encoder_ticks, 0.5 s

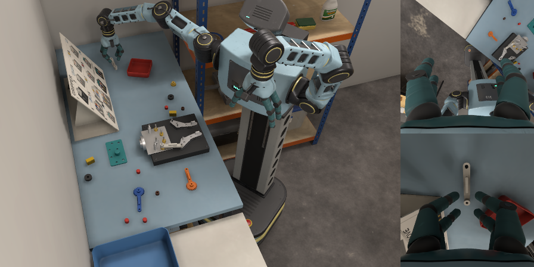R joints 77 111 -106 48 -65 75 -37, 98 -774 60, 3 5 -100, -86 51 0, 26, tips 18 -21 131, 19 21 131, -19 21 131, -19 -21 131. L joints 162 15 -136 59 -26 115 -60, 412 166 532, 0 0 -100, 0 -100 0, 112, tips 19 66 131, 19 -66 131, -19 -66 131, -19 66 131. Torso joints 714. Base. Camera 1174 497 1375, -54 -36 -76, -58 81 2
2925,3306,843,2592,1314,2897,1625,26,18,-21,131,19,21,131,-19,21,131,-19,-21,131,3887,2221,505,2723,1752,3357,1361,112,19,66,131,19,-66,131,-19,-66,131,-19,66,131,714,0,0,2048

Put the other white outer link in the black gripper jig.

2961,3276,744,2564,1364,2853,1605,26,18,-20,131,19,21,131,-19,20,131,-19,-21,131,3887,2221,505,2723,1752,3357,1361,112,19,66,131,19,-66,131,-19,-66,131,-19,66,131,714,0,0,2048
